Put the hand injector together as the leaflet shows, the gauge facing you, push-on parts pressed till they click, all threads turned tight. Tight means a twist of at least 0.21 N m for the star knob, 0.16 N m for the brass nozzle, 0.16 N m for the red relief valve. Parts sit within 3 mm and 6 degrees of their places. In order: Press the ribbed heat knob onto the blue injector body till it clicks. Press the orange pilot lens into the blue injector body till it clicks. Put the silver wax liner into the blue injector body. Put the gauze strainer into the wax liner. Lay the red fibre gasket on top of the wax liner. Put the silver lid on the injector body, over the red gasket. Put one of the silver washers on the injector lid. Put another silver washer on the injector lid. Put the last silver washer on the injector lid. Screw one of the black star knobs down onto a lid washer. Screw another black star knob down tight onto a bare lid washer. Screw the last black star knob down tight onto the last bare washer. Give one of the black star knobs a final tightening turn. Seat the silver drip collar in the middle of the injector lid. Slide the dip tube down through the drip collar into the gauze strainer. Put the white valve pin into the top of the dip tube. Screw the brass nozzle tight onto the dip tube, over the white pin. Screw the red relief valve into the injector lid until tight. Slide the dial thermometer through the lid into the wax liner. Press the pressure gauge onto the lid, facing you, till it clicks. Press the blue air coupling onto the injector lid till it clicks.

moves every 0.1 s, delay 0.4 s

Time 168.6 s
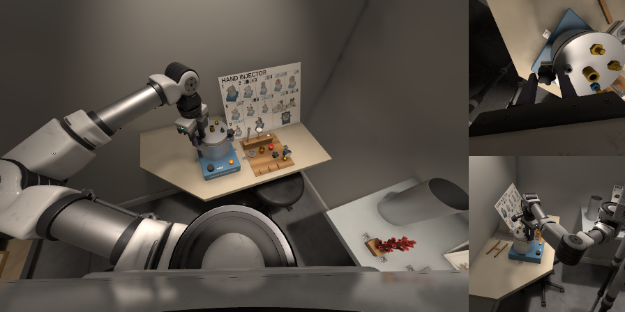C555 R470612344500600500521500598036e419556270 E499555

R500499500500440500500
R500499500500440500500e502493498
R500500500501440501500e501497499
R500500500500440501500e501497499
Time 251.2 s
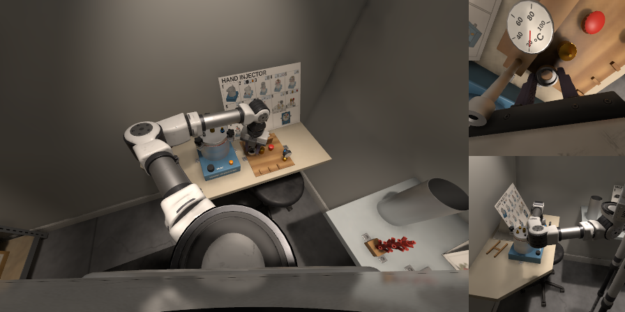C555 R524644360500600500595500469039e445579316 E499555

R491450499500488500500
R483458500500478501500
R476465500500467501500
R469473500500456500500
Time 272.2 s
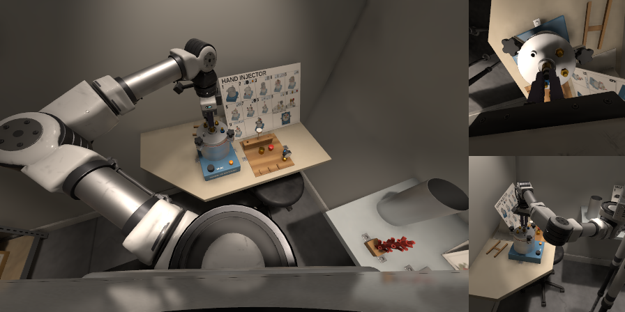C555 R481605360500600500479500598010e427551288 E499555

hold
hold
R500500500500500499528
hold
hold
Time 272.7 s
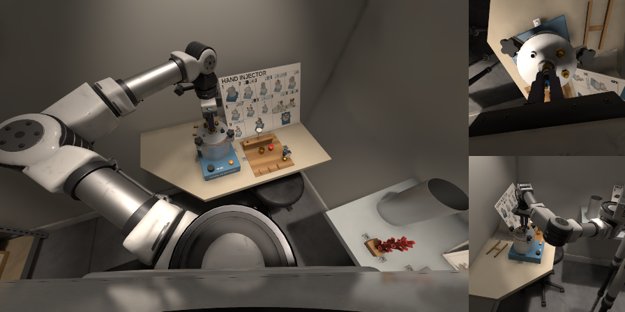C555 R481606360500600500479500598010e426552288 E499555

hold
hold
hold
R501495500
R502487500500499501500
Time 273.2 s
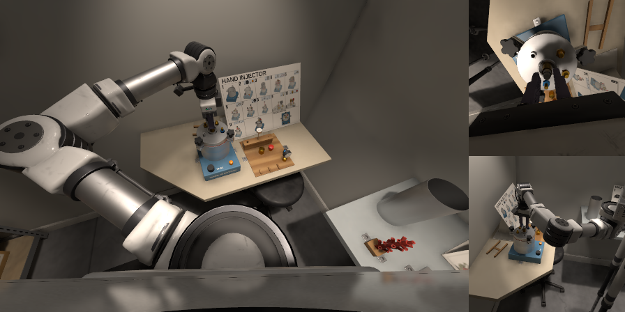C555 R481606360501600500479500598038e426552288 E499555

R508484501500494501500
R516488501500488500500
R527497502500480500500
R537504503500472500500
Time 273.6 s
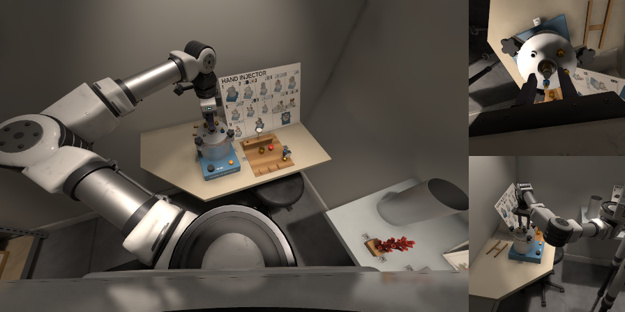C555 R481604360501600500479500598038e427551288 E499555

R546511503500465500500
R551515504501461500500e521504532
R552518504501460500500e524509535
R552520504501460500500e527506534
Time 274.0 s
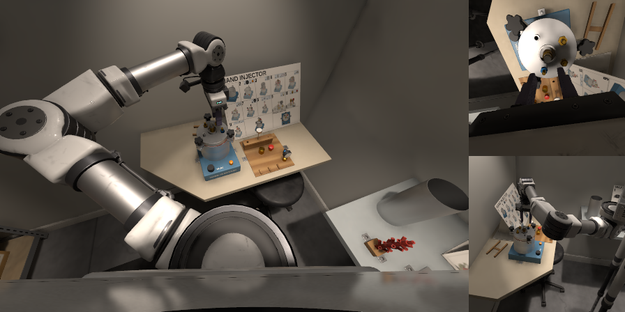C555 R491602361500600500454500589038e431546293 E499555

R550523504500461500500e530499531
R549526504500463499500
R544532503500466499500
R539537503501470500500
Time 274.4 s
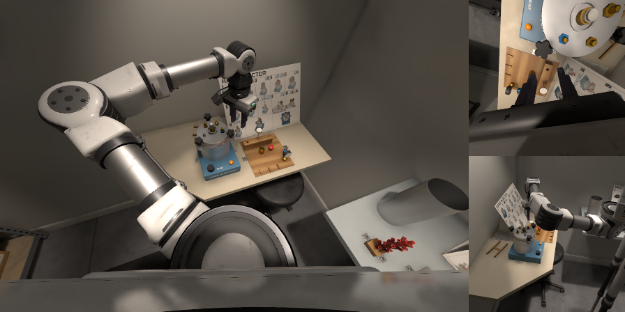C555 R512609362500600500415500552038e441547306 E499555

R530541503501476500500
R521543502500483500500
R512541501500490500500
R506535500
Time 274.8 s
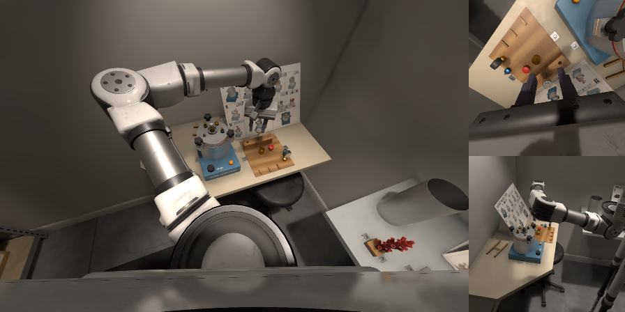C555 R530622364500600500400500507038e454549318 E499555

R502523500
R500510500
R499502500
hold
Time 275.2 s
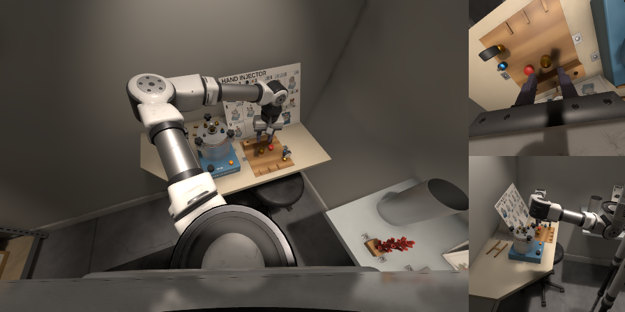C555 R536638364499600500400499490038e459555324 E499555

hold
R500509500
R500518501500500499500
R500524500
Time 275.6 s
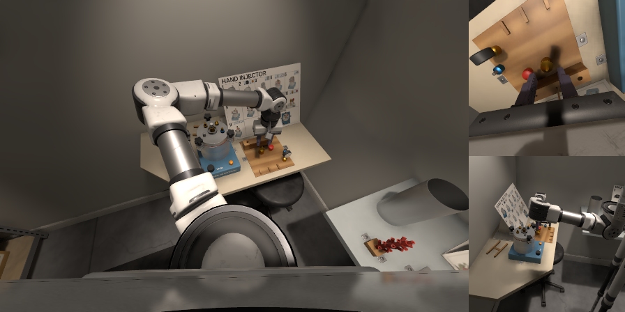C555 R536641364499600500400499490038e459557324 E499555

R500522501
R500520500
R500517500
R500510500
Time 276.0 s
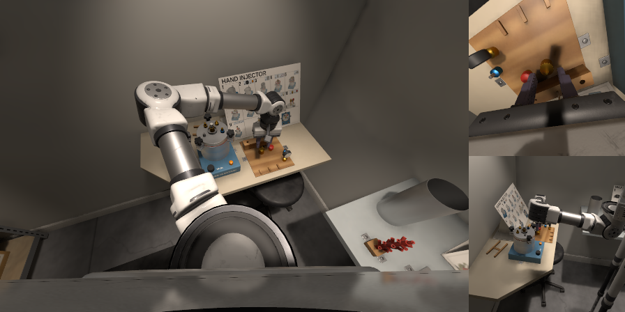C555 R536648364500600500400500490038e460560325 E499555

hold
hold
hold
R500500500500500500462
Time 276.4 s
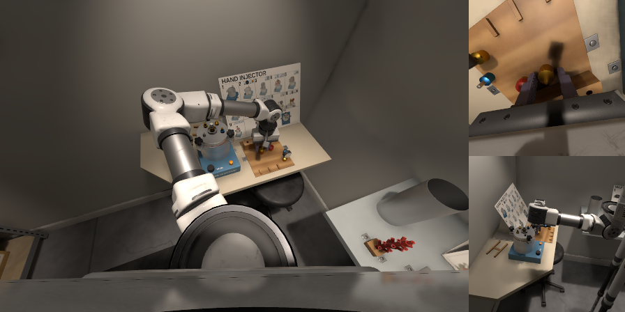C555 R536653365500600500400500490038e460564326 E499555

hold
hold
hold
hold
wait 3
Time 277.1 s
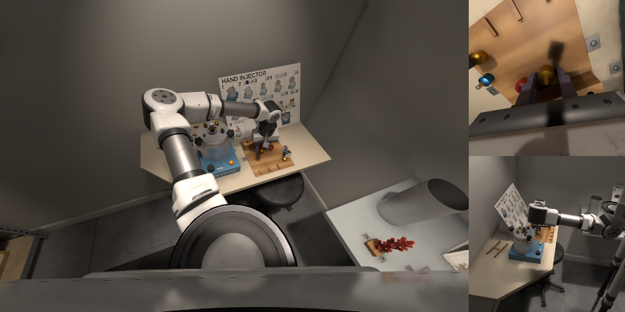C555 R536653365500600500400500490027e460564326 E499555

R500485500
R500468499
R500453500
R499449500500499500500
R496448500500497501500
R492450499500493501500
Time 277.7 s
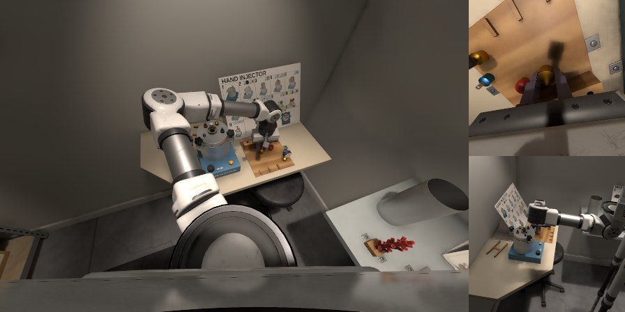C555 R536650364500600500400500490027e460560325 E499555

R484453498500485500500e487479484
R476457498500477500500e479491482
R466462498499469500500e474494478
R460466497499464500500e471500477
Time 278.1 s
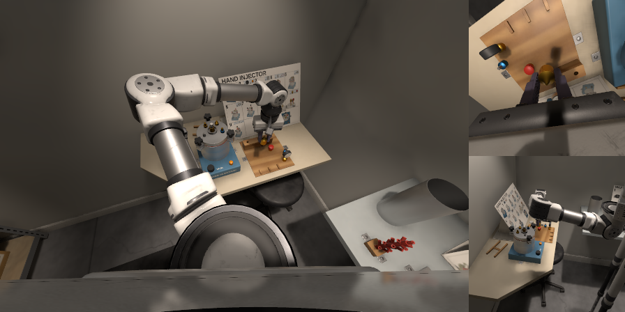C555 R535627364500600501401500486027e458549321 E499555

R455471496500459500500e471496473
R453476496500456501500e471500472
R452479497500455501500e473500471
R452481497500455500500e476497470
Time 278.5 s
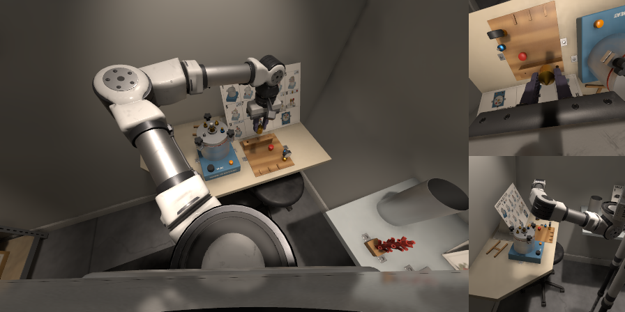C555 R522611363500600500414500448027e448546312 E499555

R452483496500455500500e480488467
R452486496499456500500e482493470
R457490497500460500500e483503476
R463495498500466500500e486505480
